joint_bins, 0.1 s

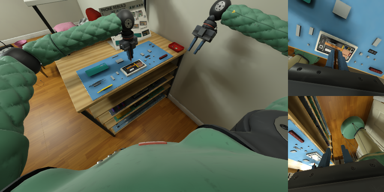R joints 74 79 -68 111 -61 93 -81, 614 -455 158, -21 45 -87, -91 -41 0, 34. L joints 82 22 -80 102 84 -98 113, 724 -73 102, 0 0 -100, 57 -82 0, 12. Torso joints 579. Base. Camera 131 -22 505, 54 -13 -83, -24 -97 0

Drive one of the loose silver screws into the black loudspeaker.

128 128 128 128 128 128 128 78 126 132 130 132 128 126 156 1 128 128 128 128
